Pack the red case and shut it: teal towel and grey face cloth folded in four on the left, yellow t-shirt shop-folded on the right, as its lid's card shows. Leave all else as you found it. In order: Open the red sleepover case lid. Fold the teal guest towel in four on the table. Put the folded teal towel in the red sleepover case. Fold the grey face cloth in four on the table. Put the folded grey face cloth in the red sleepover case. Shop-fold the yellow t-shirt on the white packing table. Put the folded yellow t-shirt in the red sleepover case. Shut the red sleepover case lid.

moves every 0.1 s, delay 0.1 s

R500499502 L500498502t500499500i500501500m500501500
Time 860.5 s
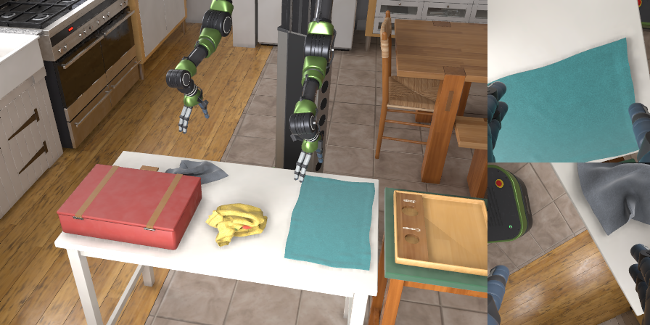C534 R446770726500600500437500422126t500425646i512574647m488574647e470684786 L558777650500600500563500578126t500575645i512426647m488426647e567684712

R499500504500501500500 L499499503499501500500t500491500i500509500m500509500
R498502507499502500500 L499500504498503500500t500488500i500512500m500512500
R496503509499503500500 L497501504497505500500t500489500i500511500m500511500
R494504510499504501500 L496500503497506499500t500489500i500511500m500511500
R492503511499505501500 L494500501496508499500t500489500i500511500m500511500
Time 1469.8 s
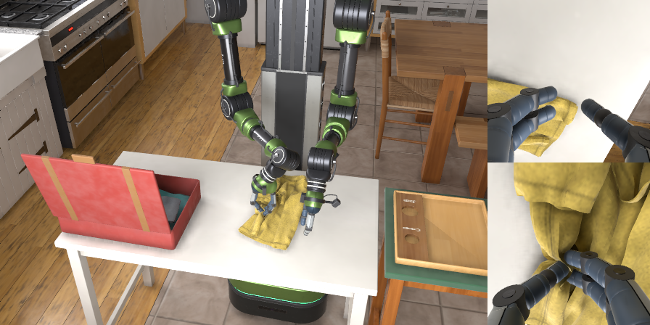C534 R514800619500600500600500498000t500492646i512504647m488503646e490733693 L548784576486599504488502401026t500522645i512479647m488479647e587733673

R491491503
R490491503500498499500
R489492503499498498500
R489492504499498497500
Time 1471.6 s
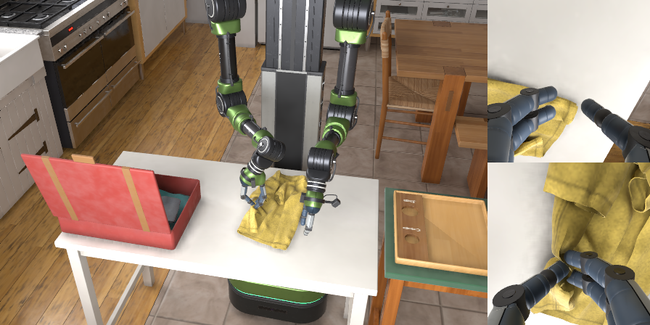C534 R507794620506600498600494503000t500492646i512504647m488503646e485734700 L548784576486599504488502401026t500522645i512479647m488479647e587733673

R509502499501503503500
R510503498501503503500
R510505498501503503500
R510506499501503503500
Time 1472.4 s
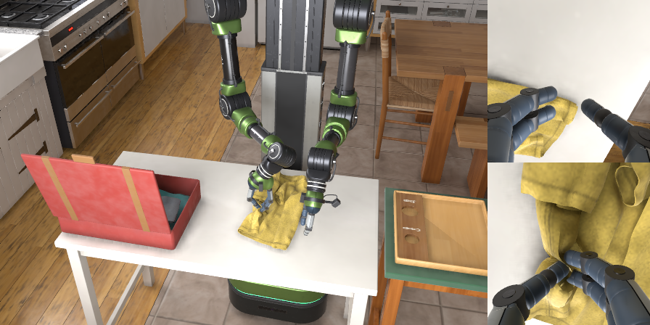C534 R512798619500600500600500498000t500492646i512504647m488503646e489733695 L548784576486599504488502401026t500522645i512479647m488479647e587733673

R503510500500502500500
R503510500
R501508501
R501506501
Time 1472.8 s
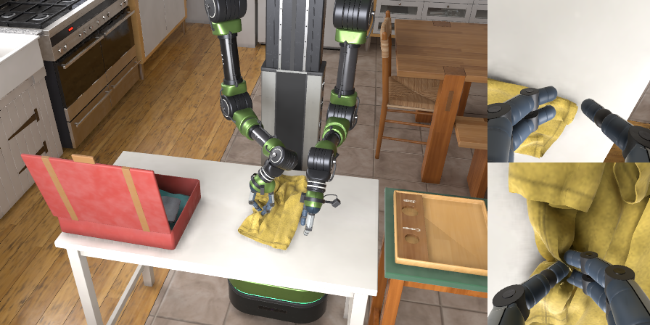C534 R513801619500600500600500496000t500492646i512504647m488503646e490732693 L548784576486599504488502401026t500522645i512479647m488479647e587733673

hold
hold
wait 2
R501500500t500528482i500477486m500480488
R502500500t500513492i500492494m500494495
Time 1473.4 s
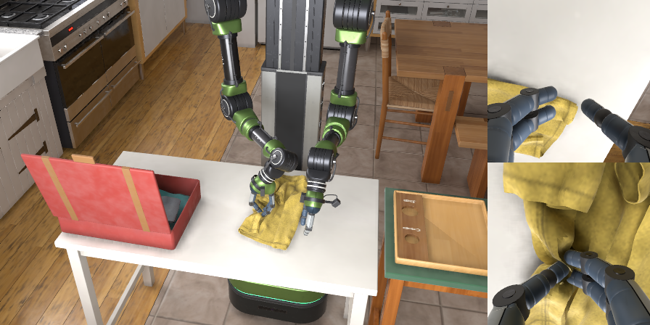C534 R513802619500600500600500496000t500492646i512504647m488503646e490732693 L548784576486599504488502401026t500522645i512479647m488479647e587733673

R503500500t500495498i500509498m500510499
R504499500t500488500i500515499m500515500
R504499500499501500500t500486501i500515500m500515501
R505499499i500510501m500509501
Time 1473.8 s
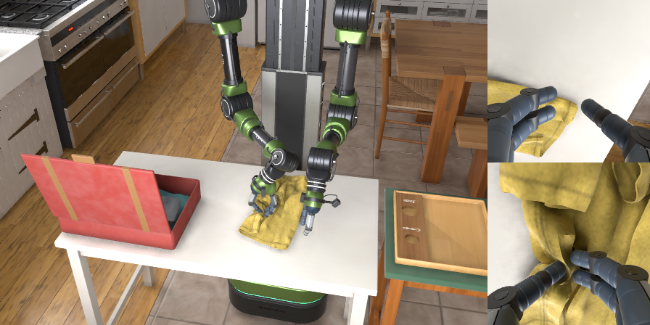C534 R514802619500600500600500496011t500485645i512513646m488514646e490732692 L548784576486599504488502401026t500522645i512479647m488479647e587733673

R504499499t500497501i500503501m500503501
R504499499
Rt500503499i500498499m500498499
Rt500508497i500494498m500494498
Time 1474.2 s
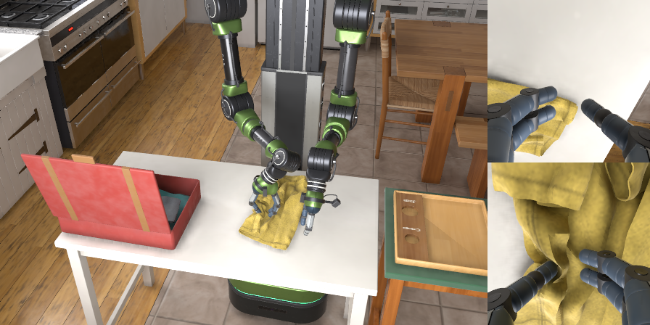C534 R516802618500600499600500495022t500480646i512519647m488519647e491732692 L548784576486599504488502401026t500522645i512479647m488479647e587733673

Rm500494498
Rt500504499i500497499m500497499
Rt500500501i500500501m500500501
Rt500498501
Rt500498501
hold
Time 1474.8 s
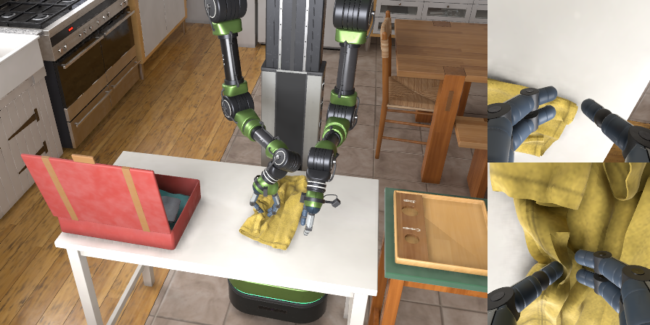C534 R516802618500600499600500495014t500484645i512515646m488515646e491732692 L548784576486599504488502401026t500522645i512479647m488479647e587733673

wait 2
R500497501
R499494501i500501500m500501500 L500499500
R499489501500499500500 L500499498500499501500
R499484500t500499500 L501498497500498502500
R499480499501498500500 L501498495501497502500
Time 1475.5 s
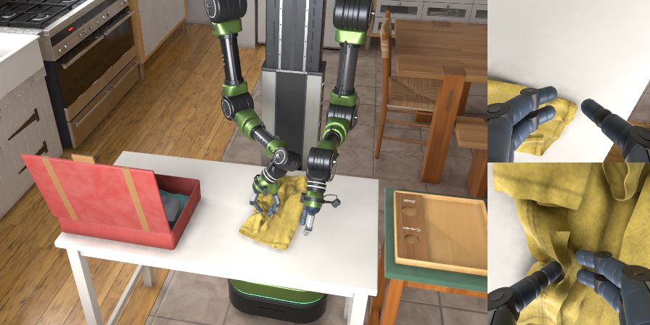C534 R516801618500600499600500495015t500484645i512516646m488515646e491732692 L548784576486599504488502401026t500522645i512479647m488479647e587733673

R498478497t500496501i500503501m500503501 L501498494501497503500
R496480493501498500500 L501498493501497503500
R493484489500498500500i500502500m500503500 L502498493501497504500
R490488485500498500500 L503497493501498504500
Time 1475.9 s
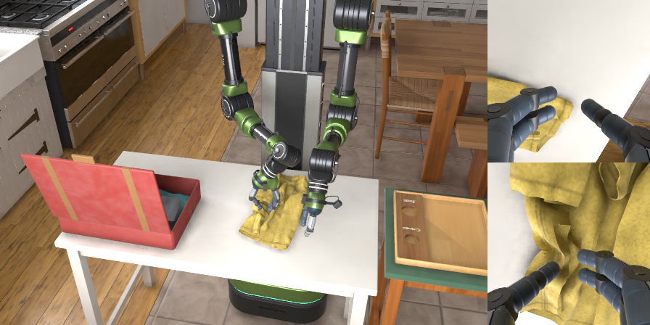C534 R515795617500600500600500497020t500481645i512518647m488518647e491732692 L549784574483599504491503400026t500522645i512479647m488479647e587733671

R487492483500498500500 L503497494501498503500
R486494482 L503498495501499503500
R485496482 L502498497501499502500
R485496482499499500500 L502499497501499502500
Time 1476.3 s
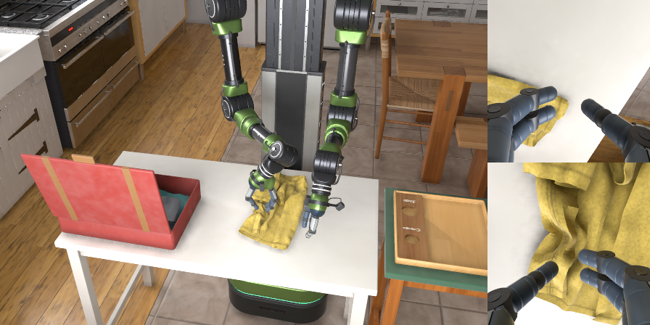C534 R511792611500600501600500499022t500480645i512519646m488519646e491731688 L549783572479598505493504400026t500522645i512479647m488479647e586733669

R485497482 L502499498
R486498483 L502499498500499502500
R487499484500499500500
R489499487
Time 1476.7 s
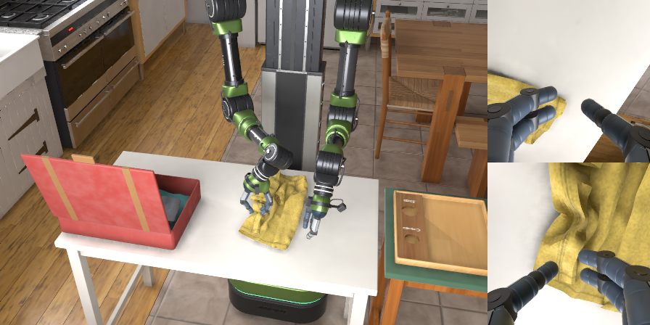C534 R507791606500600500600500499022t500480645i512519646m488519646e491731686 L550783571478597506494504400026t500522645i512479647m488479647e586733669

R492499490 L501499500
R495499494
hold
hold
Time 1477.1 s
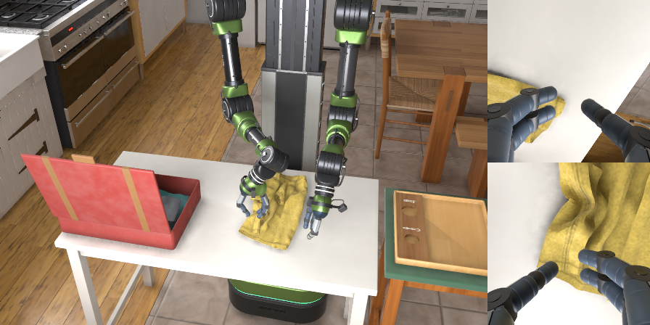C534 R505791602500600501600500500022t500480645i512519646m488519646e492730683 L550783570477597505494504400026t500522645i512479647m488479647e586733668

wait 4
L499499502
hold
hold
hold
L500499501
hold
hold
R499502500t500494500i500506500m500506500
R499505498
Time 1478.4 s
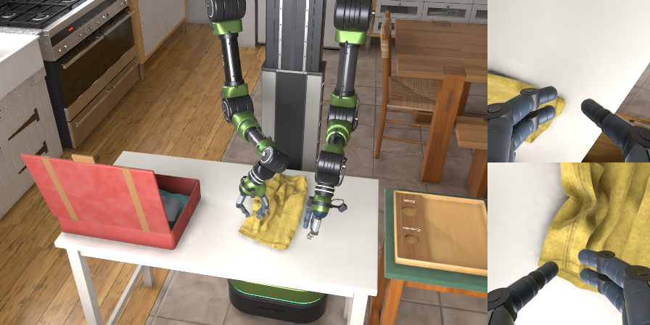C534 R504791602500600500600500500022t500480646i512519646m488519646e492730683 L550783570477597505494504400026t500522645i512479647m488479647e586733669

R498510496499500501500
R498513494
R498517495i500501500
R498518495
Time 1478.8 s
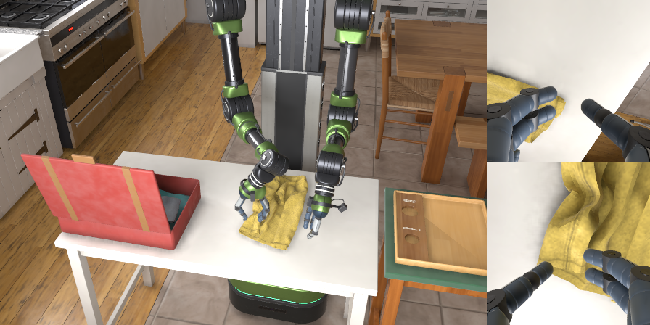C534 R504795600499600500600501500033t500474646i512524646m488525646e492730681 L550783570477597505494504400026t500522645i512479647m488479647e586733669

R499519497
R499518498
R499516500
R499513501
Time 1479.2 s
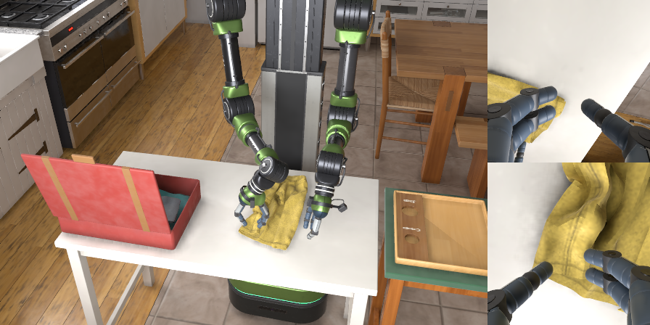C534 R504800599499600500600501500034t500474646i512525646m488525646e492729680 L550783570477597505494504400026t500522645i512479647m488479647e586733669

R500509501
hold
hold
hold
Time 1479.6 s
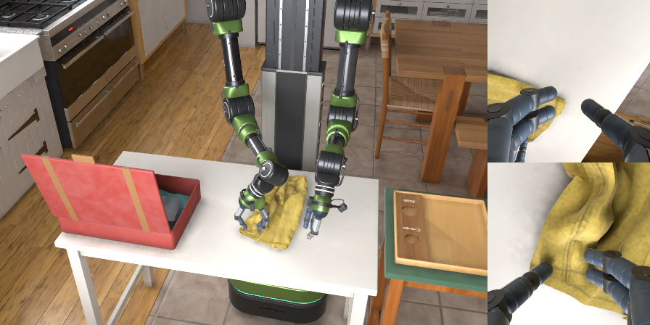C534 R504803599499600500600501500034t500474646i512525646m488525646e493729679 L550783570477597505494504400026t500522645i512479647m488479647e586733669

hold
Rt500505500i500495500m500496500
hold
R501500501t500505500i500495500m500496500
Rt500505500i500495500m500496500
R502500500t500505500i500495500m500496500
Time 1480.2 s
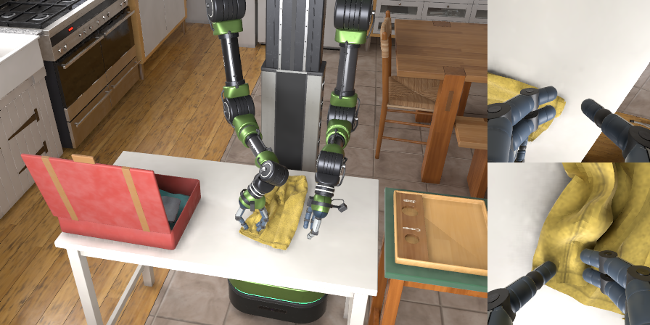C534 R504803599499600500600501500025t500479646i512520646m488522646e493729679 L550783570477597505494504400026t500522645i512479647m488479647e586733669

R502500500500499499500t500505500i500495500m500496500
Rt500505500i500495500m500496500
Rt500505500i500495500m500496500
R500500501500500500500t500505500i500495500m500495500
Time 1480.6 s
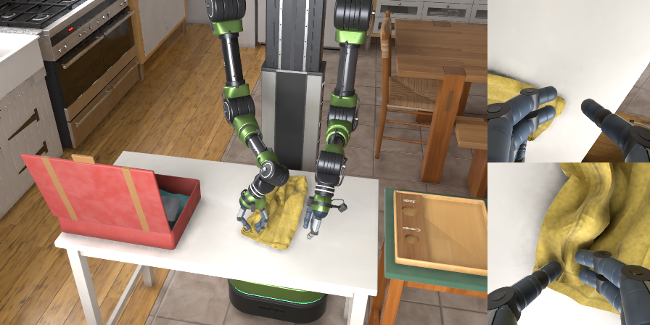C534 R504803599500600500600500501014t500484646i512515647m488517646e493729679 L550783570477597505494504400026t500522645i512479647m488479647e586733669

Rt500505500i500495500m500495500
Rt500505500i500495500m500495500
Rt500505500i500494500m500495500
R500499501t500506500i500494500m500495500
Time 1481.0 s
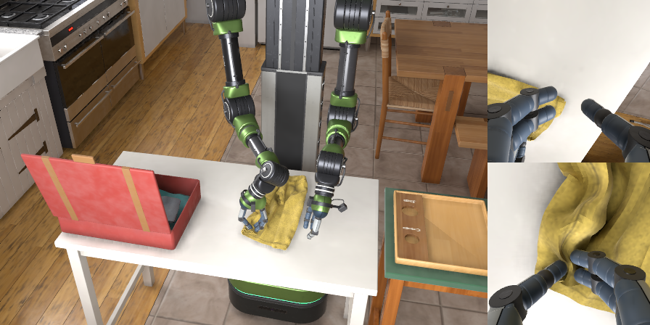C534 R504803599500600500600500501004t500490646i512510647m488512647e493729679 L550783570477597505494504400026t500522645i512479647m488479647e586733669

Rt500506500i500494500m500495500
Rt500506499i500493499m500494500
Rt500503499m500494500
Ri500495498m500492499
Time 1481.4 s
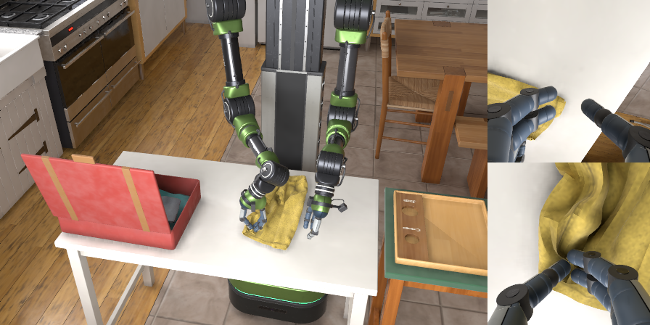C534 R505803599500600500600500501000t500493647i512507649m488509648e493729679 L550783570477597505494504400026t500522645i512479647m488479647e586733669

Rt500509496i500491496m500493497
Rt500521489i500483491m500485492
Rt500531481i500475486m500477487
Rt500533478i500472484m500474485
Rt500532478
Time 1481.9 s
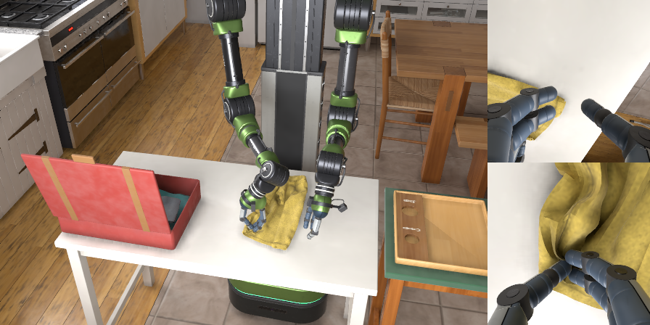C534 R504803599500600500600500501000t500495646i512503647m488506648e493729679 L550783570477597505494504400026t500522645i512479647m488479647e586733669

Ri500475485
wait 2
R500499501
R500497500
R500495500
R500493499
R500492498
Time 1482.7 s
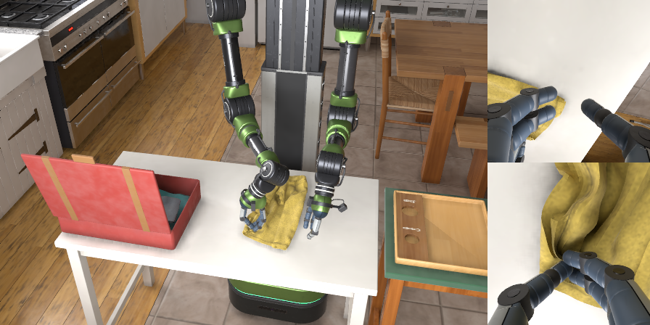C534 R505802599500600500600500501000t500496646i512503647m488506648e493729679 L550783570477597505494504400026t500522645i512479647m488479647e586733669

R501492496
R502494495500501500500
R504497494
R505500494500502500500
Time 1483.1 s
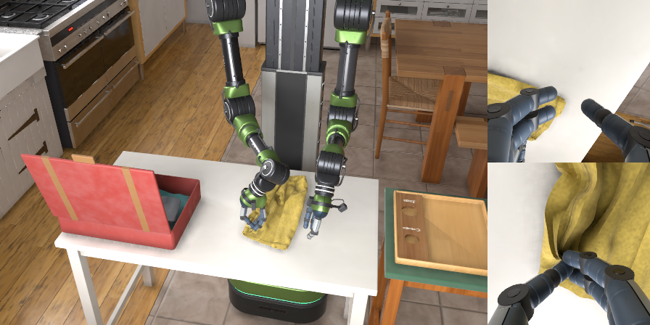C534 R505800598500600500600500500000t500496646i512502647m488506648e493729678 L550783570477597505494504400026t500522645i512479647m488479647e586733669

R506502495
R505504496500502500500
R504505496500502500500
R502505497
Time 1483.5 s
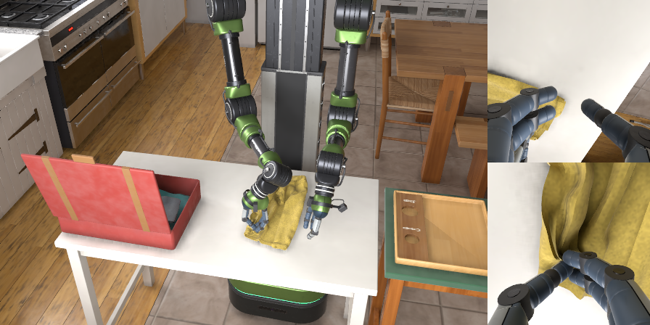C534 R507801596500600500600500499000t500496646i512503647m488506648e494727675 L550783570477597505494504400026t500522645i512479647m488479647e586733669

R501504498
R500503500500501499500
hold
hold
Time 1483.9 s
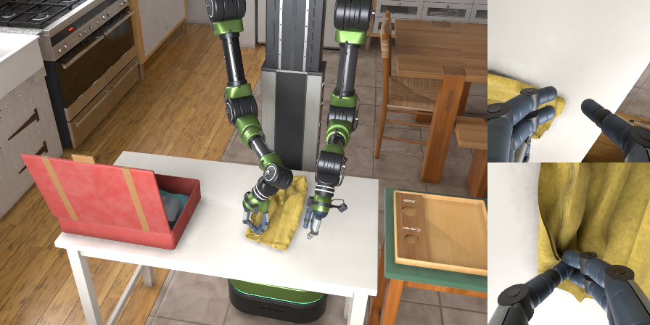C534 R507802595500600500600500497000t500496646i512502647m488506648e495727673 L550783570477597505494504400026t500522645i512479647m488479647e586733669

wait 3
R498500501
R497500502
R495500502
R494500503499500501500
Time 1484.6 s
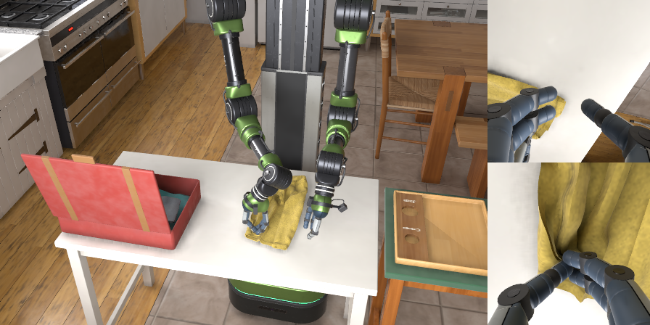C534 R507802595501600500600499497000t500496646i512503647m488506648e495727673 L550783570477597505494504400026t500522645i512479647m488479647e586733669

R493500503
R493501503
R495502502
R497503502
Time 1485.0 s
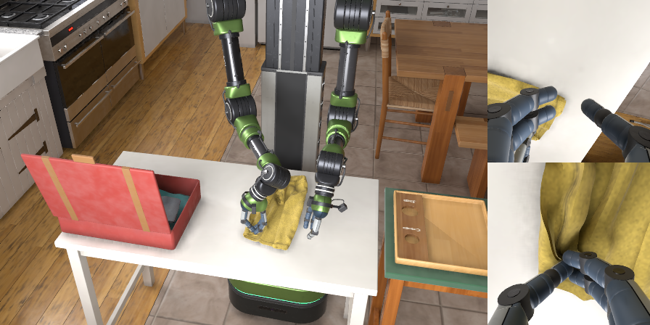C534 R505802596500600500600500497000t500496646i512503647m488506648e494727675 L550783570477597505494504400026t500522645i512479647m488479647e586733669

hold
R499502501
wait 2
R500501501t500530479m500475485
R502501501t500518488i500487492m500485491
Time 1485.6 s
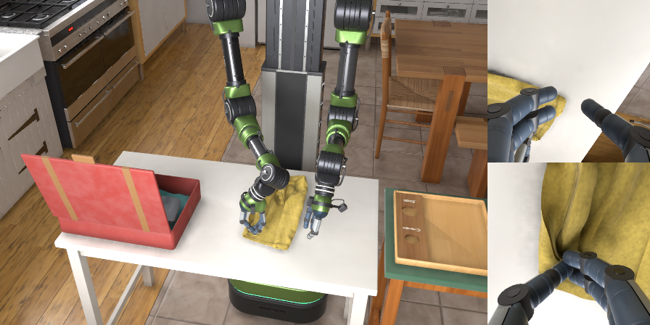C534 R504803596500600499600500497000t500496646i512503647m488506647e494727675 L550783570477597505494504400026t500522645i512479647m488479647e586733669

R503501501t500494497i500508498m500506497
R504501501t500481500i500519500m500516499
R505500501t500476501i500520501m500522500
R505499501t500477501i500522501m500520501
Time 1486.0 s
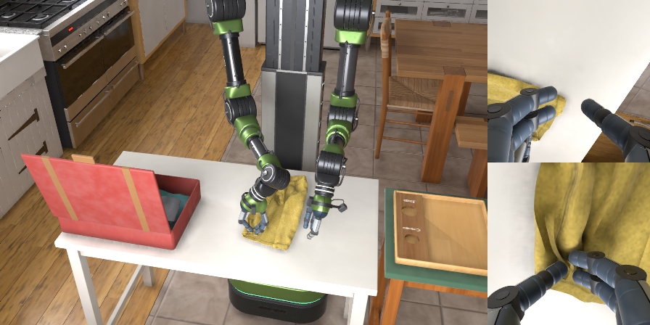C534 R505803596500600500600500497011t500485644i512513646m488515645e494727675 L550783570477597505494504400026t500522645i512479647m488479647e586733669

R505500501t500484500i500518500m500513500
R504500501t500489500i500515500m500504500
R504500500i500504500m500499500
R504499500t500507499i500493499m500494499
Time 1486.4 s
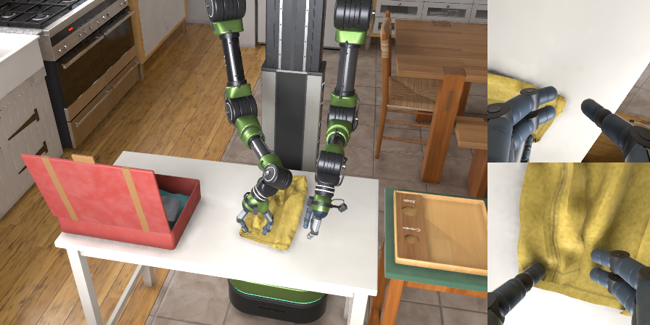C534 R507803596500600500600500497049t500466645i512533646m488530646e495727674 L550783570477597505494504400026t500522645i512479647m488479647e586733669

R504499501t500522495i500481497m500486497
R504499501t500532489i500475493m500479493
R504500501t500526490i500479494m500481494
R504500501t500486505i500511503m500511503
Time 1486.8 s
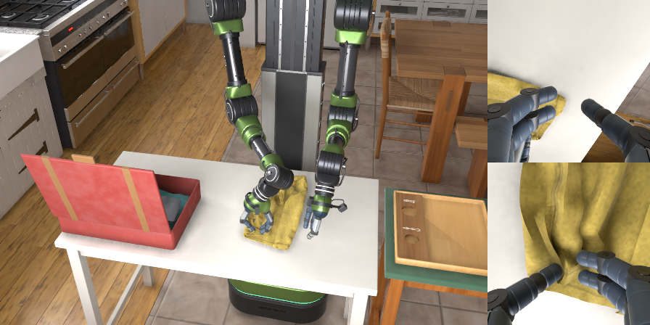C534 R508803596500600500600500497006t500490638i512513642m488513642e495727674 L550783570477597505494504400026t500522645i512479647m488479647e586733669

R504500501t500476509i500519506m500518506
R503499501t500477508i500518505m500518505
Rt500491503i500507502m500507502
Rt500496501i500502500
